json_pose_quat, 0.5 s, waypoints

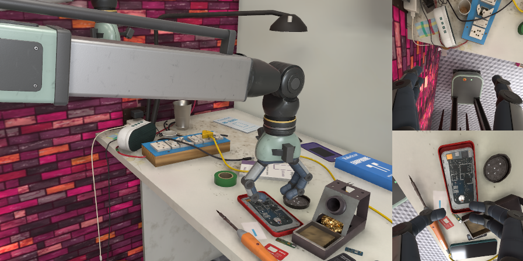R 710 -324 63, 4 -1 -100, 90 -44 4, 38, tips 0 -28 131, 12 27 131, -12 27 130. L 635 173 239, 0 0 -100, 0 -100 0, 126, tips 0 75 145, 12 -74 147, -12 -74 147. Camera 148 -692 440, 64 69 -34, 73 -68 1
{"right": {"position": [0.710, -0.324, 0.063], "rotation": [0.013, 0.850, 0.527, 0.013], "gripper": 0.038, "thumb": [0.000, -0.028, 0.131], "index": [0.012, 0.027, 0.131], "middle": [-0.012, 0.027, 0.130]}, "left": {"position": [0.635, 0.173, 0.239], "rotation": [0.000, -1.000, 0.000, 0.000], "gripper": 0.126, "thumb": [0.000, 0.075, 0.145], "index": [0.012, -0.074, 0.147], "middle": [-0.012, -0.074, 0.147]}}

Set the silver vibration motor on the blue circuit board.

{"right": {"position": [0.672, -0.315, 0.119], "rotation": [0.013, 0.850, 0.527, 0.012], "gripper": 0.040, "thumb": [0.000, -0.029, 0.130], "index": [0.012, 0.028, 0.131], "middle": [-0.012, 0.028, 0.130]}}
